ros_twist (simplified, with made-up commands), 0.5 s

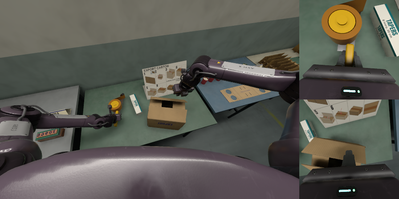R 524 -180 295, 25 4 -97, 17 -99 0, 0. L 467 285 53, 56 3 -83, 6 -100 0, 22. Base. Camera 128 3 847, 53 1 -84, 2 -100 0

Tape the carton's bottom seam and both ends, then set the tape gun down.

right_twist: {linear: {x: -0.005, y: -0.012, z: 0.002}, angular: {x: 0.01, y: -0.02, z: 0.05}}
right_gripper: {position: 0.000}
left_twist: {linear: {x: 0.004, y: -0.001, z: 0.248}, angular: {x: -0.07, y: -0.02, z: -0.17}}
left_gripper: {position: 0.000}
cmd_vel: {linear: {x: 0.000, y: 0.000}, angular: {z: 0.000}}
